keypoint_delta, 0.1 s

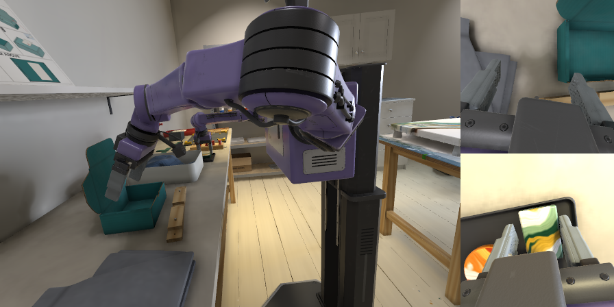R -178 332 1352, 2 95 32, 100 -1 -5, 58. L -269 188 525, -51 86 9, 9 -5 99, 94. Base. Camera 363, -2 25 97, 100 9 0

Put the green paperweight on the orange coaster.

R503503500500500500500501500 L500500500 B500500500
